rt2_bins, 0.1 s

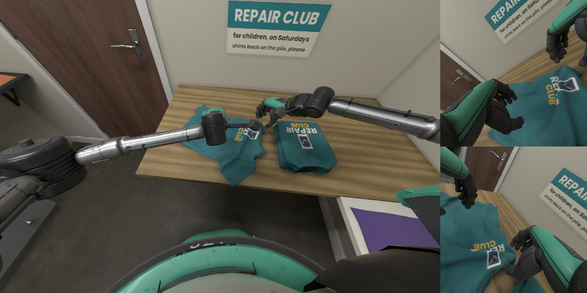R 511 -251 122, 15 12 -98, 95 28 17, 38, tips 15 20 124, 21 73 125, 4 73 125, -13 74 122, -28 76 109. L 490 -74 124, 25 -7 -97, -96 9 -26, 38, tips 15 -20 125, 21 -73 126, 4 -74 126, -12 -73 122, -28 -76 109. Base. Head -9 49. Camera 110 -12 534, 58 -10 -81, -15 -99 1

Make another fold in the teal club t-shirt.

0 121 131 127 127 129 113 153 128 128 128 128 128 128 128 128 128 128 128 128 128 128 128 134 139 127 129 129 121 152 128 128 128 128 128 128 128 128 128 128 128 128 128 128 128 128 128 128 128 128
